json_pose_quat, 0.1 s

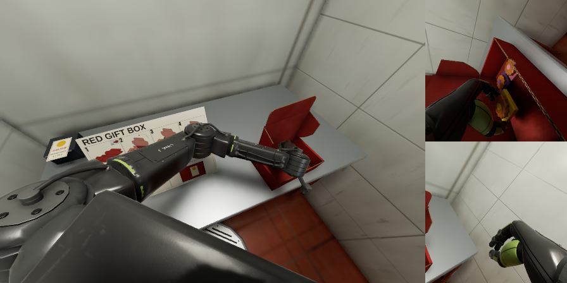R 448 -403 1149, 40 -11 -91, 88 -24 42, 3, tips 15 38 125, 24 56 126, 6 55 126, -10 40 66, -21 39 59. L 506 -126 860, 34 42 -85, -78 62 -1, 53, tips 15 -11 124, 24 -79 125, 6 -79 125, -11 -43 56, -22 -42 51. Base. Head 21 53. Camera 93 23 1407, 57 21 -80, 35 -94 0
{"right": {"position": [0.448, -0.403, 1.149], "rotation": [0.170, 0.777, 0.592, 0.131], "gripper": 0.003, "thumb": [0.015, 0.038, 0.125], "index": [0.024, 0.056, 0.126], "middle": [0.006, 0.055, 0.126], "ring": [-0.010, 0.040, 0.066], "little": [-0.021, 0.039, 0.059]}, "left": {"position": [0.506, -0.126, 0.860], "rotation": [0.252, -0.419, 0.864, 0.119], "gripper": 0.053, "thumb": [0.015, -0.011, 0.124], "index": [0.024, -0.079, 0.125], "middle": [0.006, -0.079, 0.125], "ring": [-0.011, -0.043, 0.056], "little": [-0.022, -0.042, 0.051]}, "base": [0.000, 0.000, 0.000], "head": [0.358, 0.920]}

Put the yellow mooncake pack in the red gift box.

{"right": {"position": [0.447, -0.404, 1.149], "thumb": [0.015, 0.038, 0.124], "index": [0.024, 0.055, 0.125], "middle": [0.007, 0.055, 0.126]}, "left": {"position": [0.508, -0.124, 0.838], "rotation": [0.252, -0.418, 0.865, 0.117], "gripper": 0.038, "thumb": [0.016, -0.032, 0.121], "index": [0.023, -0.068, 0.124], "middle": [0.006, -0.070, 0.123], "ring": [-0.011, -0.044, 0.055]}}
